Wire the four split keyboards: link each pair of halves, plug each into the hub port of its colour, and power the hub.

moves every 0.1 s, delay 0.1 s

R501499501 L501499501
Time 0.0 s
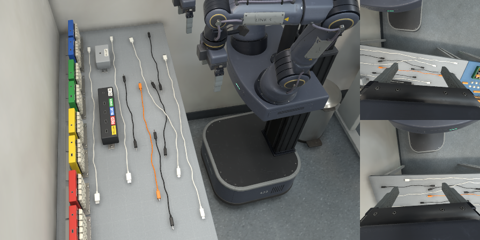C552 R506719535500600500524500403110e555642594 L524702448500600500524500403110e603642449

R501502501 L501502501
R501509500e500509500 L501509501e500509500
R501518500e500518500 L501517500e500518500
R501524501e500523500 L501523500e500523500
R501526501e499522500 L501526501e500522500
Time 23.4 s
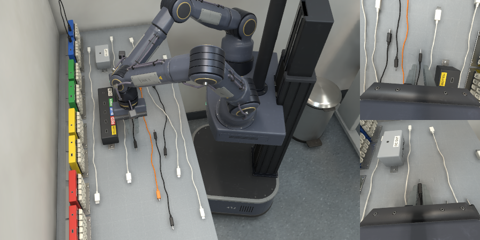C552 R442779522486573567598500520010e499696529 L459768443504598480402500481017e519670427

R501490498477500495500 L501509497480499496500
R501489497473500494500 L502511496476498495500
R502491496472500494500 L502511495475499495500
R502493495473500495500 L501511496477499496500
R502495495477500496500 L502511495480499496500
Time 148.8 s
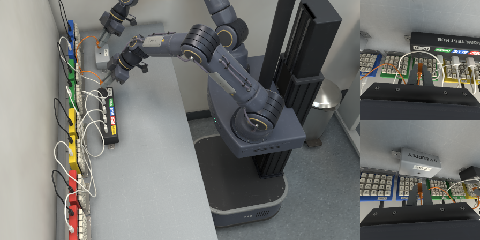C552 R416759550442571459557500418011e516678588 L426759493430571487518500402011e516676454

R500511499 L500511499
R500511499 L500512499
R501508500 L501509499
R501506500 L502506499
R501506499 L501506499
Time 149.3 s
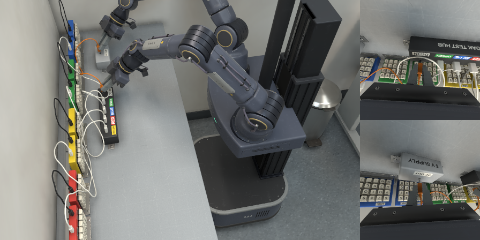C552 R415764550443571459558500419011e514680589 L426764492430571487518500402011e515678456

R501507499 L501507500
R502510499 L501510499
R501515499501500498500 L501514499501500498500
R501519499501500496500 L501516498
R500519499 L501517498500500496500
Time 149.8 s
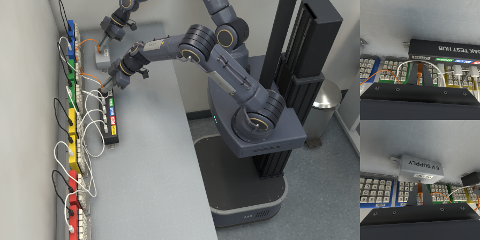C552 R415766550441570459558501419011e513682590 L426766493429570488517501402011e514679457

R500517499502500497500 L501517498500500496500
hold
hold
R500516499501500496500
R500512499500500497500 L501512498
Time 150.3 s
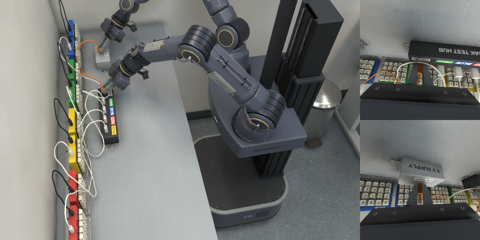C552 R415767551442571460558502419011e512682590 L426767493429570488517501402011e513679458

R501507499 L501507498500499497500
R501502499500500498500 L501502498500499498500
R501499499500500499500 L501498498500500499500
R501498499
hold
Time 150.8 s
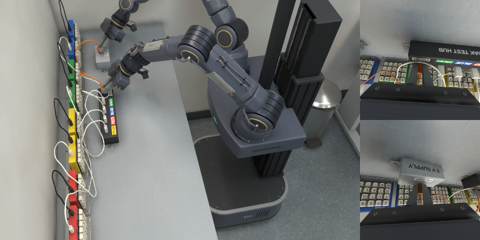C552 R415767551442571459558500419011e513682591 L426767493430570488517501402011e514679457

hold
R501498499500500500510 L501498498500499500510
hold
hold
hold
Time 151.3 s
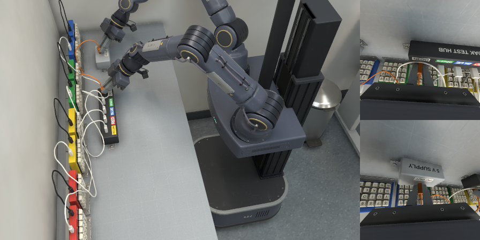C552 R415767551443571459558500419011e513682590 L426767493431571488518500402013e514679457

R501499499
hold
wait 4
R501499500 L502499500
R501500500 L502500501
hold
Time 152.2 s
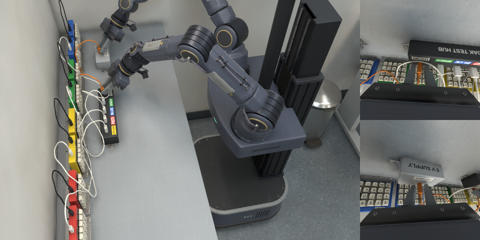C552 R415767550443571459558500419021e513682590 L426766492431571487518500402021e514678457

R501499500
hold
L501499499
R503497501 L503497500
R506494503 L507493500
R512485506 L514485501
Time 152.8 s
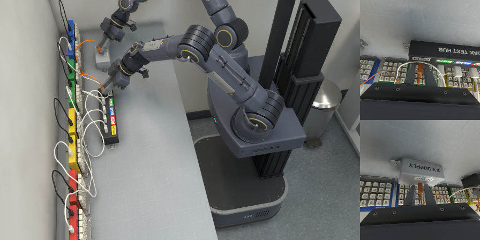C552 R415766551443571459558500419021e513681590 L426766493431571487518500402021e514678457

R519473508 L521474502
R527462509 L529463503
R533456507 L535455504
R540459507 L541459504
R546469508 L546470503
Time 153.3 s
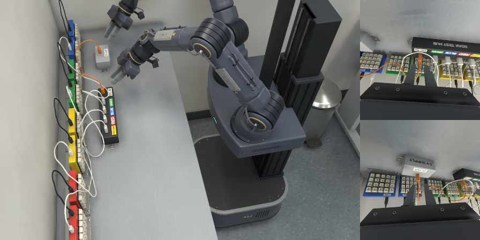C552 R426752555443571459558500419021e528671588 L438751494430571488518501402021e525669453

R543483507 L542484502
R534493505 L534493501
R520499503 L520499500
R509500501 L508500500
hold
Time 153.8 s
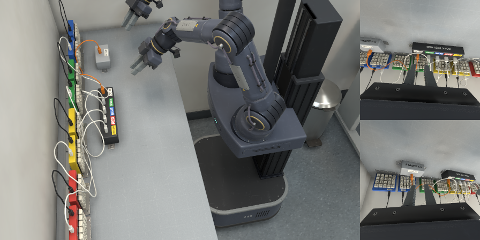C552 R445743559442571459558500419021e546661576 L457743496430571488518501402021e538661448

hold
hold
hold
hold
hold
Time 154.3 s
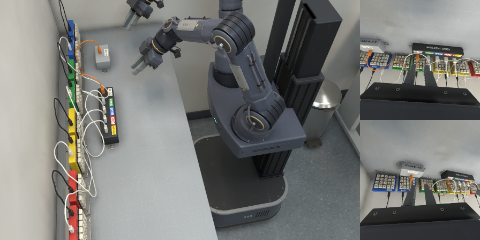C552 R446743559443571459558500419021e546661576 L457743496431571487518500402021e538661448

hold
hold
hold
hold
hold
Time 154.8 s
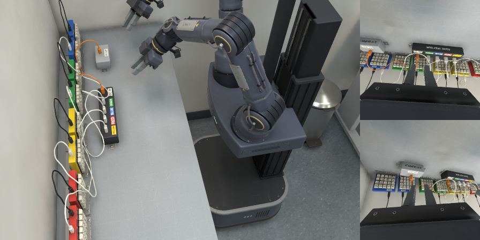C552 R446743559443571459558500419021e546661576 L457743496431571488518500402021e538661448

done
